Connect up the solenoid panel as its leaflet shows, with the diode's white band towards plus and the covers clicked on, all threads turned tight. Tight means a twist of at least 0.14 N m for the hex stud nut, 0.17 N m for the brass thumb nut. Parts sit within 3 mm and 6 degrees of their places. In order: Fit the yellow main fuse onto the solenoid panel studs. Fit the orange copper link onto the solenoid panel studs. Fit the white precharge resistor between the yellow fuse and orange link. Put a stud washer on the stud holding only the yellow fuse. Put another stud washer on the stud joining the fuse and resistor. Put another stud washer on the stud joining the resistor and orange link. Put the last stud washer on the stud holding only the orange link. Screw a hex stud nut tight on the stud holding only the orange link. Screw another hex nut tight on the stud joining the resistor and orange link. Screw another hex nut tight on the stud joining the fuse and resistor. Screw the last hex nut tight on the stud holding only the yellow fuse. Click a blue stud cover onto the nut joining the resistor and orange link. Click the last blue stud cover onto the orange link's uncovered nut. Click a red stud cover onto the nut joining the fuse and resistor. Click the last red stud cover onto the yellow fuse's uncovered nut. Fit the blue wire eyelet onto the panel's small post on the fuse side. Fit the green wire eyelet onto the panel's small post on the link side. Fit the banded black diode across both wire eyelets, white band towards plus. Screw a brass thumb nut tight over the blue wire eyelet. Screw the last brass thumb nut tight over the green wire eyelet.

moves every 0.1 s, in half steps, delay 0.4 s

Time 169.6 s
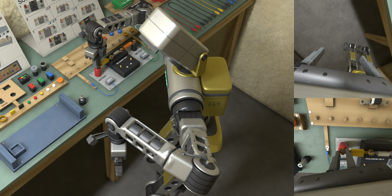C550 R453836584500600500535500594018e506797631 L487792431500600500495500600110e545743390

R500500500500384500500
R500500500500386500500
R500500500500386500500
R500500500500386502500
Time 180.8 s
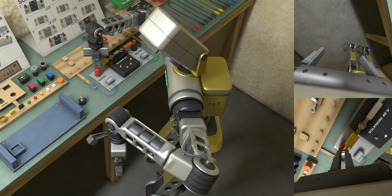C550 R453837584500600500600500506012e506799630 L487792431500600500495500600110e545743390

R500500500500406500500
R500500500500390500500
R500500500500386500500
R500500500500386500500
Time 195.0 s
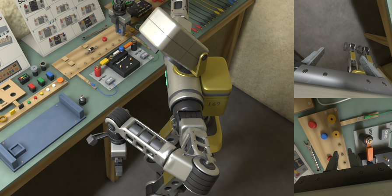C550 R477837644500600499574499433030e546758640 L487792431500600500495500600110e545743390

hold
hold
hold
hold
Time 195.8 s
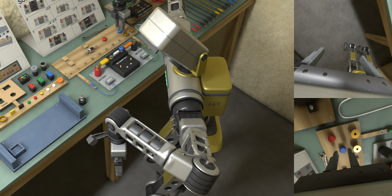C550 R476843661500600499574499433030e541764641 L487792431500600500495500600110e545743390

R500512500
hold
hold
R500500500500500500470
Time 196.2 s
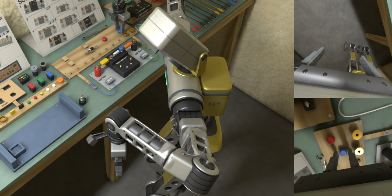C550 R476848661500600499574499433030e540766642 L487792431500600500495500600110e545743390

hold
hold
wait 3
R500496500
R500480500
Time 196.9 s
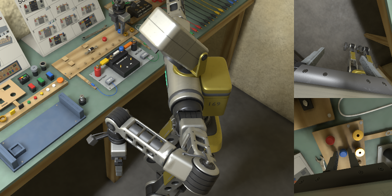C550 R476849661500600500574499433022e539767642 L487792431500600500495500600110e545743390

R503462495
R519452469e533466493
R539450439e550446486
R549452424e556442481
R552458419
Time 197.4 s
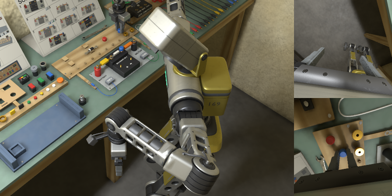C550 R476848661500600500574499433022e540766642 L487792431500600500495500600110e545743390

R552468417
R552476419
R542486433
R529494453
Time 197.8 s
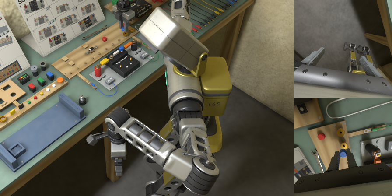C550 R483837650500600500574500433022e549756639 L487792431500600500495500600110e545743390

R514500476
hold
hold
hold
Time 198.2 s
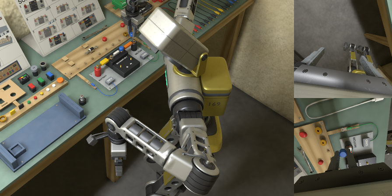C550 R494831633500600500574500433022e559746633 L487792431500600500495500600110e545743390

R500514500
R500526500
R500526500
R500522500
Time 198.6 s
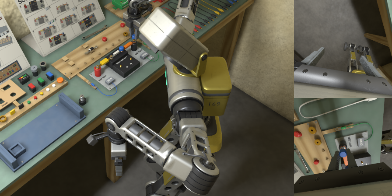C550 R495831630500600499574500433022e560744632 L487792431500600500495500600110e545743390

R500518500
R500520500
R500522500500500500500
R500520500
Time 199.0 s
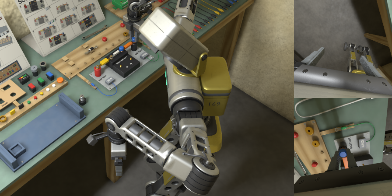C550 R495836630500600500574499433022e558746633 L487792431500600500495500600110e545743390

R500508500
R500498500
R500496500
R500494500
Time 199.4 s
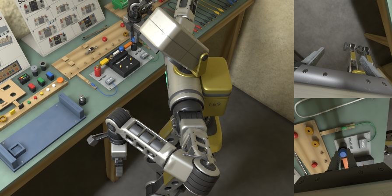C550 R495836630500600500574501432022e558746633 L487792431500600500495500600110e545743390

hold
hold
R500494500500500500510
R500494500500500500508
hold
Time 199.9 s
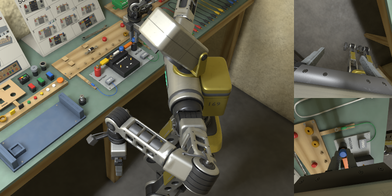C550 R495836630500600500574500433022e558746633 L487792431500600500495500600110e545743390

hold
R500492500
R500472500
R493468519500492500500e510504498
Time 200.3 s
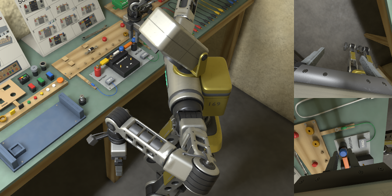C550 R495835630500600500574500432030e558745633 L487792431500600500495500600110e545743390

R478484556500478500500
R468504584500468500500
R465520590500466500500
R467530590500466500500
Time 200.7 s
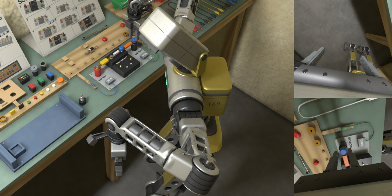C550 R495832631500600500574500433030e559744632 L487792431500600500495500600110e545743390

R467534590502466500500
R467536588502466500500
R467536586502466500500
R471532575502470502500
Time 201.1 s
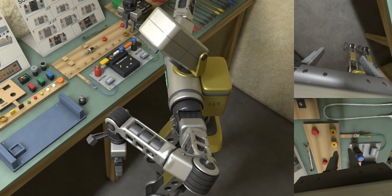C550 R488833648500600499588500452030e556750636 L487792431500600500495500600110e545743390

R479526558502478502500
R487516536502488500500
hold
hold
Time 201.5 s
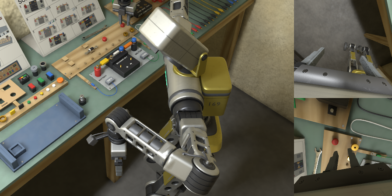C550 R481841669500600499598500478030e543764641 L487792431500600500495500600110e545743390

R500500500
hold
R500508500
R500520500
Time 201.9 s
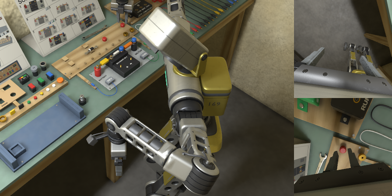C550 R479843673500600500599500483030e540767642 L487792431500600500495500600110e545743390

R500526500
R498524500
R500516500
R500508500
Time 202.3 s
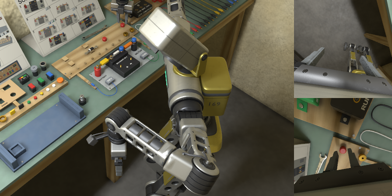C550 R479845673500600500599500483030e540767642 L487792431500600500495500600110e545743390

hold
R500500500500498500500
hold
hold
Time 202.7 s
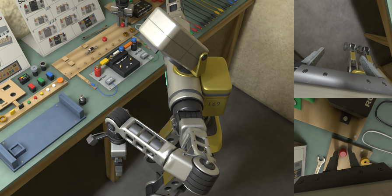C550 R479849673500600500599500483030e539769642 L487792431500600500495500600110e545743390

R500500502500500500470
hold
hold
hold
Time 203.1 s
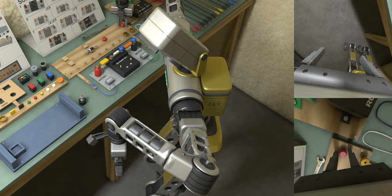C550 R479849673500600500599500484030e539769642 L487792431500600500495500600110e545743390

R500490498
R500472498
R497460478500478502500
R491460441500440500500
R486466411500410500500e524480496
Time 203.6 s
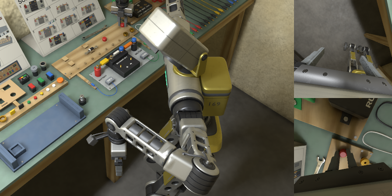C550 R479849674500600500599500484022e539769642 L487792431500600500495500600110e545743390

R485472399500398500500e520488497
R486476397498396500500e512494498
R486476397498396500500
R484474397500396500500
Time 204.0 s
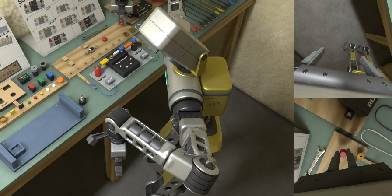C550 R478842668500600500600500505022e542765641 L487792431500600500495500600110e545743390

R484476397500396500500
R484478397500396500500
R484478397498396500500
R484484397498396498500
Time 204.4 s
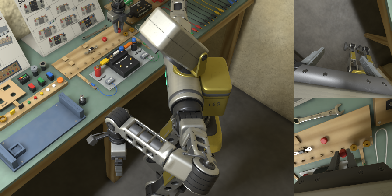C550 R475836645500600500567500575022e545763641 L487792431500600500495500600110e545743390

R486494397500396498500
R486504411500408500500
R490508433500430500500
R493506457500458500500
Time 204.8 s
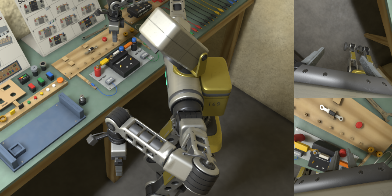C550 R472831622499600500493500600022e541767642 L487792431500600500495500600110e545743390

R497502482498482500500
hold
hold
R500502500
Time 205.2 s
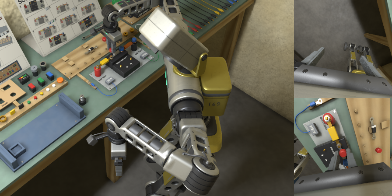C550 R469831603500600500432500573022e530778641 L487792431500600500495500600110e545743390

hold
hold
hold
R500502500
